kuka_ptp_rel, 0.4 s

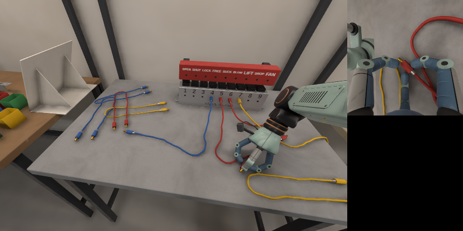R joints 10 11 98 20 88 18, 371 21 870, -41 39 -83, 70 -45 -55, 27, tips 0 -22 133, 19 11 133, -18 10 132. Torso joints 66. Base. Camera 92 222 1318, 75 11 -66, 14 -99 0

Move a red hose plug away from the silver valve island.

PTP_REL {A1 0.19, A2 -0.09, A3 -0.01, A4 -0.05, A5 0.14, A6 -0.14}
GRIP(19.4)
SET_thumb({thumb_x 0.0, thumb_y 5.0, thumb_z -0.1})
SET_index({index_x -3.9, index_y -2.9, index_z -0.2})
SET_middle({middle_x 3.7, middle_y -2.9, middle_z 0.0})
